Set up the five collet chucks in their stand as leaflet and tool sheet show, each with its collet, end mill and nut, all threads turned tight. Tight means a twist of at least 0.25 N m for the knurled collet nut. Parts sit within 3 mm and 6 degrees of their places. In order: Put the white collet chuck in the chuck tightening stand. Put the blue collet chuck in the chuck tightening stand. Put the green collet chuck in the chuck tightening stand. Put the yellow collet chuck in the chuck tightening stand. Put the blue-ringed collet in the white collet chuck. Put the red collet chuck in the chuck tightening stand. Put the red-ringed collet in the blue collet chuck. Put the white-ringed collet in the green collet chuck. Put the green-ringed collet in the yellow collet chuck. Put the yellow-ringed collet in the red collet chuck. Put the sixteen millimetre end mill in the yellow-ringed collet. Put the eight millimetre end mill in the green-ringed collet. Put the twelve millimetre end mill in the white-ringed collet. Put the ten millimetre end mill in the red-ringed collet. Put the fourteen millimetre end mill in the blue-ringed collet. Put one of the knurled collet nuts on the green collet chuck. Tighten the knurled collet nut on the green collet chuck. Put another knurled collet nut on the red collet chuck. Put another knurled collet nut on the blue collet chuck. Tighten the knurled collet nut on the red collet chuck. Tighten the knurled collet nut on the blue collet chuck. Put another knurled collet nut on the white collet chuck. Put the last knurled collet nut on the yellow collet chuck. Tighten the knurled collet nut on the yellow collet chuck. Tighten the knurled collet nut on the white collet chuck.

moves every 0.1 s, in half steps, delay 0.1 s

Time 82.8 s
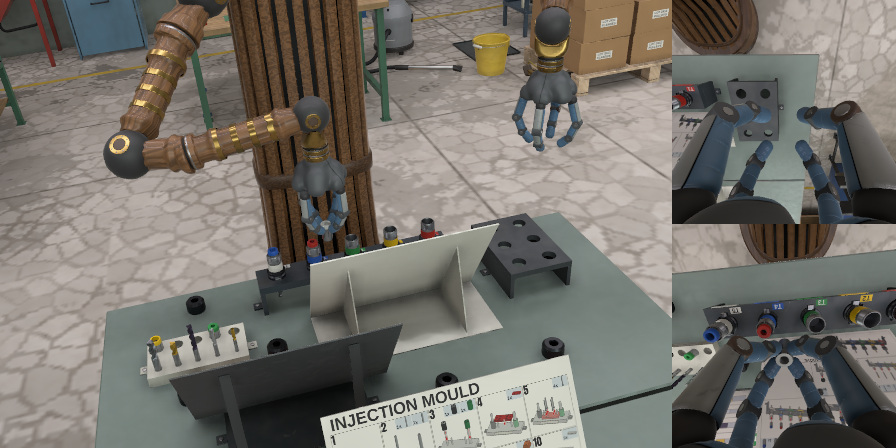C532 R471716587500600500580500440019t500481678i519500677m500520678r481500678e365656581 L609693627500600500553500585058t500539679i539500679m500462679r461500678e631565712

R557504537501500498500e565512486
R535506524
R515504513t500517490m498474484r526498484
R506502507
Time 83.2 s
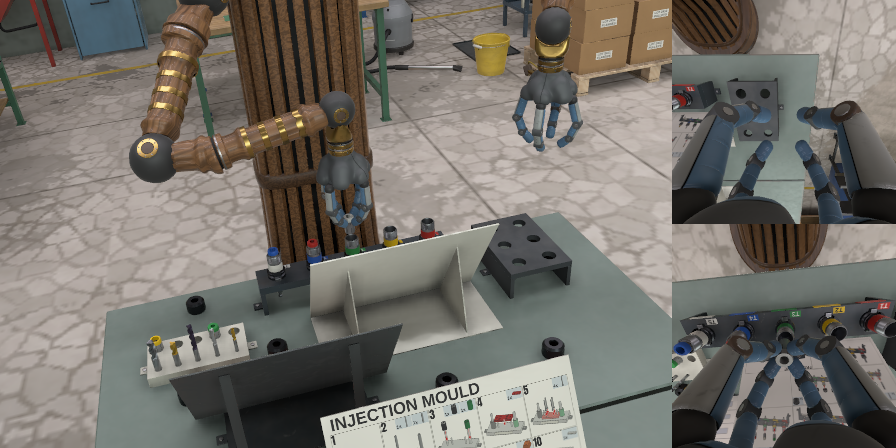C532 R483718594500600500580500440019t500481678i519500677m500520678r481500678e380658577 L609693627500600500553500585058t500539679i539500679m500462679r461500678e631565712

hold
hold
hold
R496514501
R496530501
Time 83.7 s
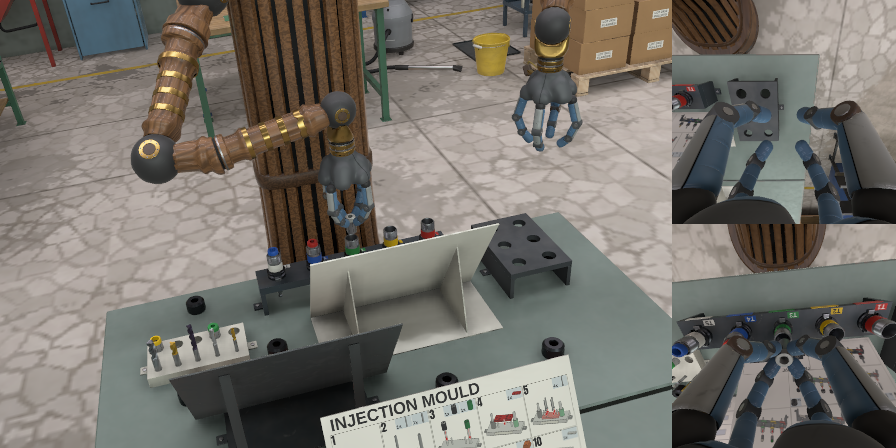C532 R483718594500600500580500440019t500481678i519500677m500520678r481500678e381659577 L609693627500600500553500585058t500539679i539500679m500462679r461500678e631565712

R496536501
R496534501
R499532502
R499528502t500513492i482501489m498480488r521499488
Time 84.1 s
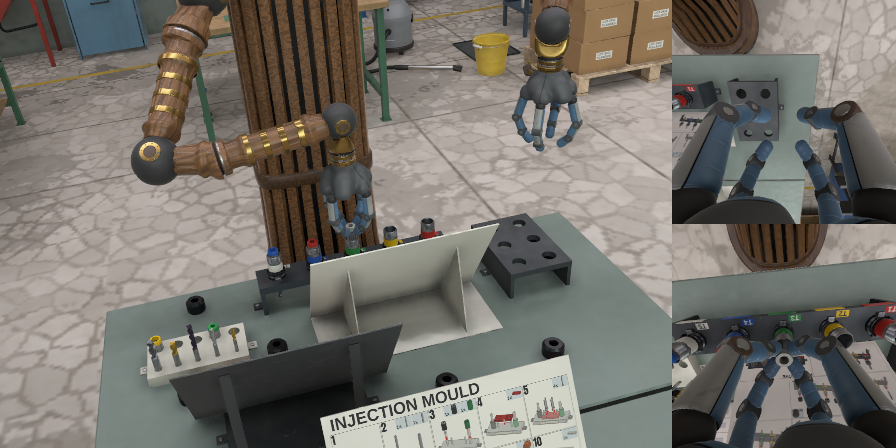C532 R483725594500600500580500440019t500481678i519500677m500520678r481500678e380661579 L609693627500600500553500585058t500539679i539500679m500462679r461500678e631565712

R499516502t500505498i494500497m499493497r507500497
Rt500499500i501500500m500501500r499500500
Rt500499500i501500500m500501500r499500500
R497496503500500500500t500498500i501500500m500502500r498500500
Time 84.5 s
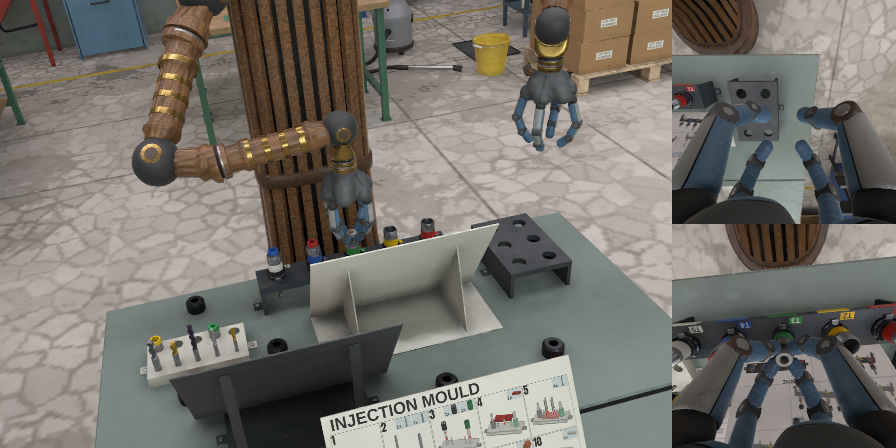C532 R483729594500600500580500440021t500480679i521500678m500521679r480500679e379662580 L609693627500600500553500585058t500539679i539500679m500462679r461500678e631565712

R496470501t500498499i502500499m500502499r498500499
R491442498t500494499i505500499m500505499r494500499e500480482
R463436482500504500500t500492500i508500500m500507500r492500500e470470487
R432448465500508500500i506500501e436470499
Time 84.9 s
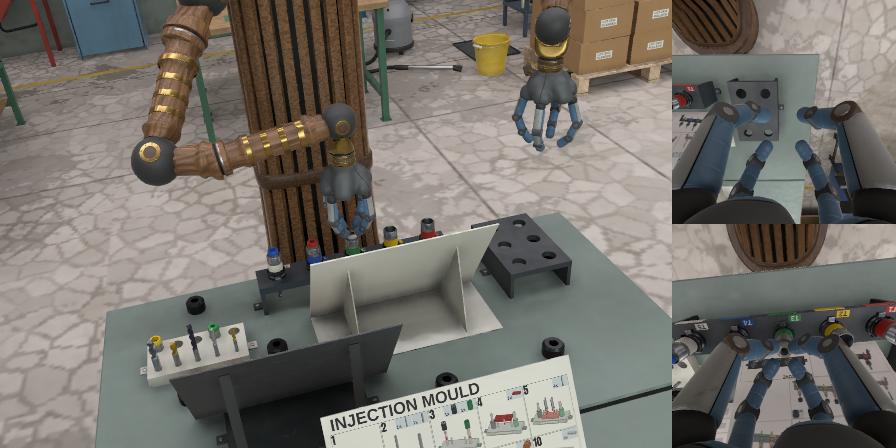C532 R482723594500600500580500440027t500477678i523500677m500524678r477500678e379660578 L609693627500600500553500585058t500539679i539500679m500462679r461500678e631565712

R410476454500510500500e411472516
R403502450500510500500i502500501e404476528
R401514448500512500500e406478538
R403520448500512502500e411478541
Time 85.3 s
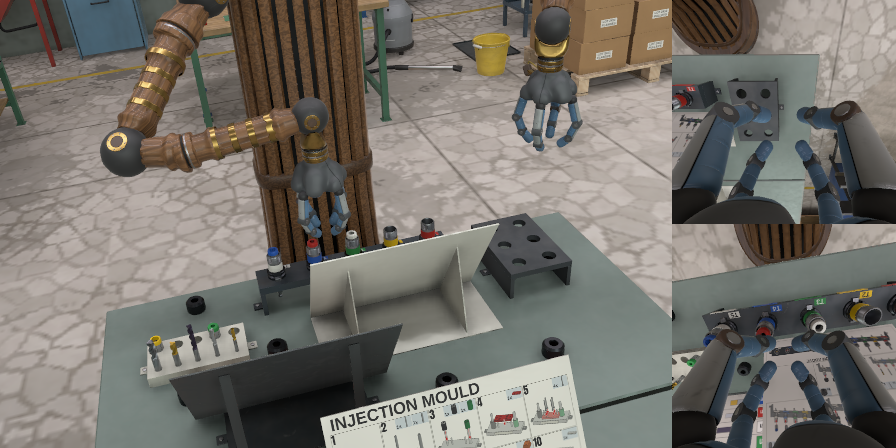C532 R465717584501600500576499434039t500470679i529500678m500529679r470500679e361654582 L609693627500600500553500585058t500539679i539500679m500462679r461500678e631565712

R405520449500512502500e417476541
R403520450500512502500e422474542
R403518450500510500500
R401518448500510500500
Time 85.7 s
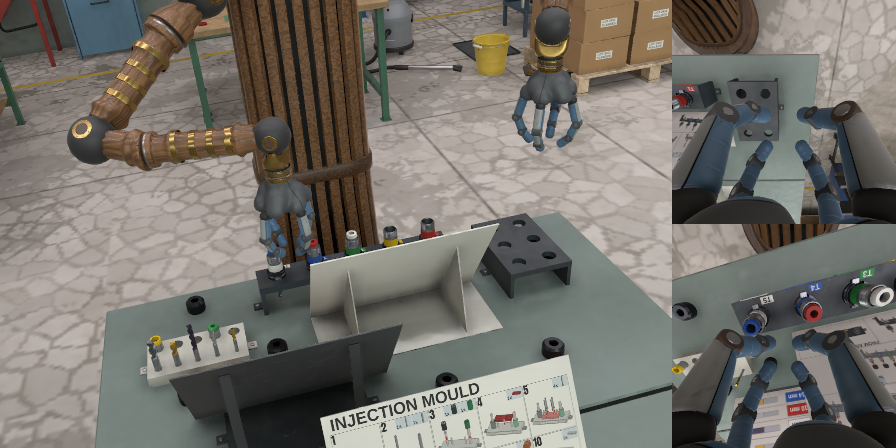C532 R444722573500600500569500428039t500470679i530500679m500530679r470500679e342649592 L609693627500600500553500585058t500539679i539500679m500462679r461500678e631565712

R401520448498512500500
R401518448498512500500
R403518450500512500500e454476538
R405520449500512500500e461476534
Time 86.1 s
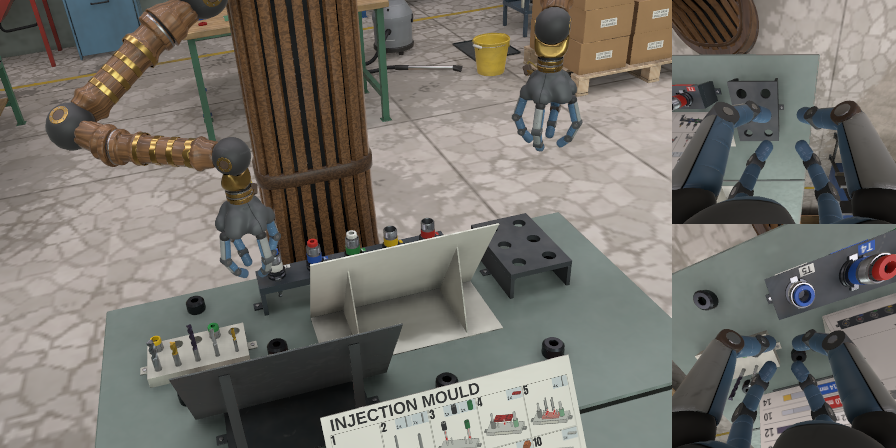C532 R423726561500600500563500422039t500470679i530500679m500530679r470500679e328644603 L609693627500600500553500585058t500539679i539500679m500462679r461500678e631565712

R405530449498510500500e469486534
R412540454498510500500e479496530
R434558467500508500500
R458570480498506500500
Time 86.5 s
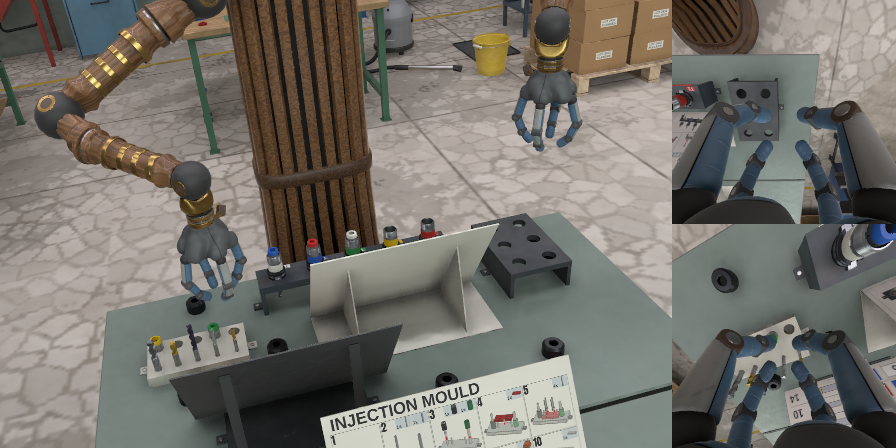C532 R403733550501600500556500417040t500470679i530500679m500530679r470500679e320641611 L609693627500600500553500585058t500539679i539500679m500462679r461500678e631565712

R479562491
R496540499
R500522502
R501512504
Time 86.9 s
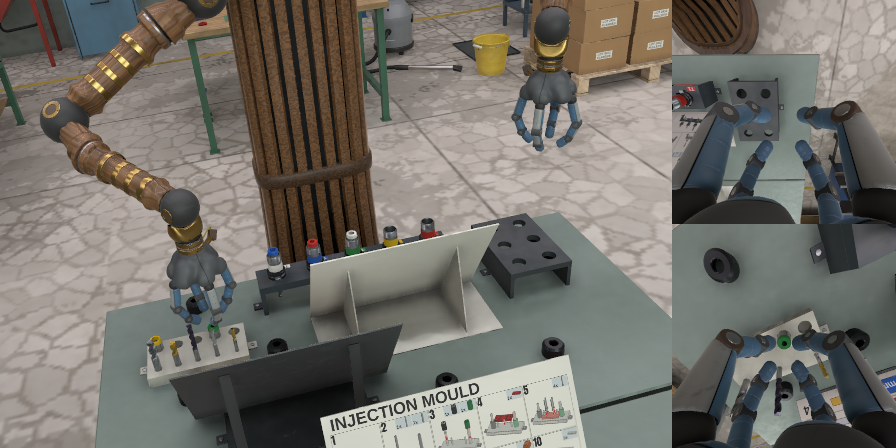C532 R397746547501600500554500416040t500470679i530500679m500530679r470500679e321646613 L609693627500600500553500585058t500539679i539500679m500462679r461500678e631565712

R500504502500500500500
hold
hold
R499498502
